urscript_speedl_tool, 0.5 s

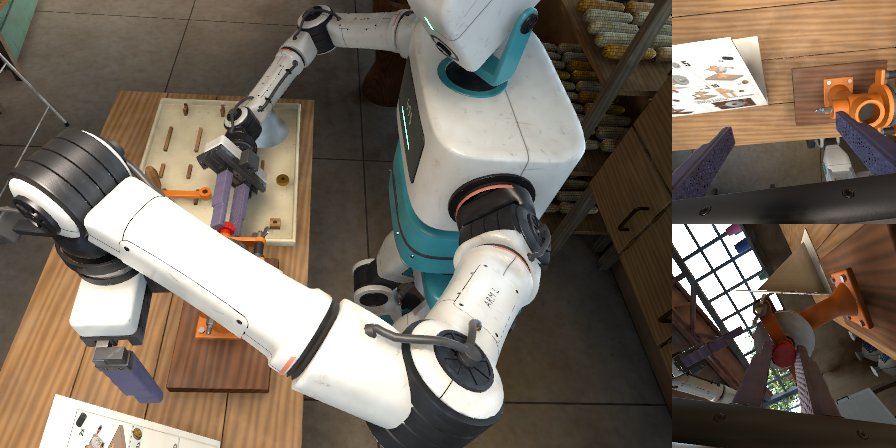R -148 676 485, 0 0 -100, 59 81 0, 28. L -169 524 224, 0 100 0, -6 0 100, 128. Base. Camera 835, 5 80 60, 100 -6 0

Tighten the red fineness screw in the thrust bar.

speedl(in_tool([0.002, -0.001, 0.001, 0.00, -0.01, 0.83]), a=5) # right
rq_move(254) # right
speedl(in_tool([0.000, 0.000, 0.000, 0.00, 0.00, 0.00]), a=5) # left
rq_move(0) # left
set_base([0.000, 0.000, 0.000])
